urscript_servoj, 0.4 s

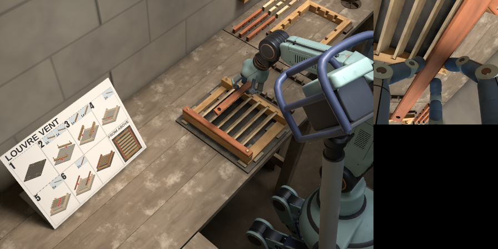R joints 5 -21 111 2 55 -1, 402 -25 183, 35 -2 -94, 94 -6 35, 30, tips 0 -25 147, 19 11 146, -19 11 146. Torso joints 54. Base. Camera -85 901 1260, 39 -49 -78, -78 -63 0
servoj([0.0820, -0.3580, 1.9399, 0.0322, 0.9682, -0.0241])
rq_move(201)
set_thumb([0.000, -0.025, 0.147])
set_index([0.019, 0.011, 0.146])
set_middle([-0.019, 0.011, 0.146])
set_torso([0.054])
set_base([0.000, 0.000, 0.0000])

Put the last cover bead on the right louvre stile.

servoj([0.1598, -0.3020, 1.8868, 0.0505, 1.0552, -0.5397])
rq_move(228)
set_thumb([0.000, -0.019, 0.145])
set_index([0.017, 0.008, 0.145])
set_middle([-0.018, 0.007, 0.145])
